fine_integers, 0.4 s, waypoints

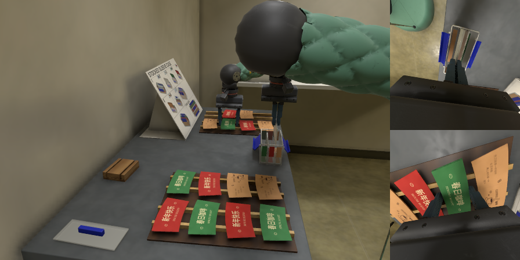R 743 -397 786, 0 0 -100, 100 6 0, 62. L 557 -148 888, 0 0 -100, 100 2 0, 3. Base. Camera 609 868 1221, 20 -91 -35, -98 -22 0
74311,-39741,78578,21528,22866,67,6246,55655,-14762,88809,-21967,-22457,-27,288,0,0,0

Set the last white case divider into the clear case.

74333,-39711,78613,21637,22788,-9,5015,55667,-14815,86193,-21974,-22459,-32,0,31,67,-1
